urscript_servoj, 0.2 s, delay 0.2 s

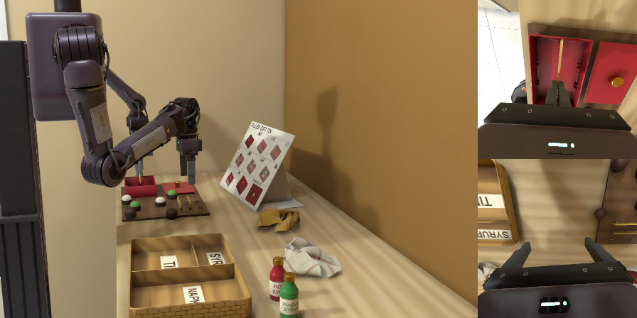R joints 5 -7 -40 103 -5 -112 46, 372 52 184, 0 0 -100, 0 100 0, 110. L joints 25 93 -71 89 -44 4 -6, 278 571 86, 0 -1 -100, 100 -8 0, 2. Torso joints 851. Base. Camera 58 -1581 573, 28 94 -20, 96 -28 -1
servoj([0.0916, -0.1232, -0.7013, 1.8036, -0.0917, -1.9539, 0.7946]) # right
rq_move(0) # right
servoj([0.4358, 1.6287, -1.2307, 1.5553, -0.7730, 0.0710, -0.1108]) # left
rq_move(250) # left
set_torso([0.851])
set_base([0.000, 0.000, 0.0000])

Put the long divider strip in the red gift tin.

servoj([0.4231, 1.5881, -1.2387, 1.5112, -0.7527, 0.0663, -0.1237]) # left
rq_move(248) # left
